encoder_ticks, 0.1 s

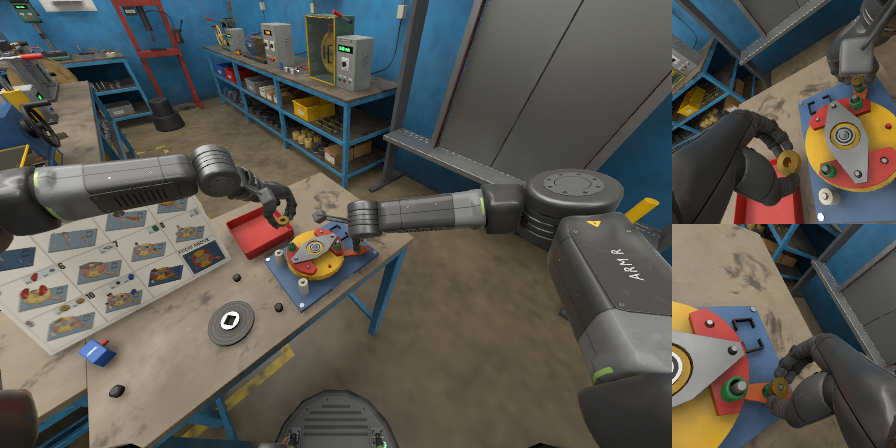R joints 90 23 -109 100 48 -75 101, 505 -65 66, -1 -1 -100, 98 -20 0, 23, tips 17 27 124, 23 64 125, 6 65 125, -10 43 56, -22 42 51. L joints 101 48 -105 106 77 -48 31, 500 143 166, 0 0 -100, -83 56 0, 27, tips 15 -26 124, 24 -69 125, 6 -67 125, -10 -43 56, -22 -42 51. Torso joints 384. Base. Head 0 45. Camera 74 1 578, 70 0 -71, 0 -100 0
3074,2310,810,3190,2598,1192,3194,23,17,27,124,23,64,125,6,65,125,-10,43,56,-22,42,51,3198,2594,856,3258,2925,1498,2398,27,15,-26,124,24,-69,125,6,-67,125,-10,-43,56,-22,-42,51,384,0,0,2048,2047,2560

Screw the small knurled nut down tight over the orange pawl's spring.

3108,2397,767,3212,2621,1467,2870,20,16,30,124,23,64,125,6,65,125,-10,43,55,-22,42,51,3199,2594,856,3258,2928,1496,2396,12,16,-40,120,23,-62,123,6,-61,123,-11,-43,56,-21,-41,52,383,0,0,2048,2047,2560
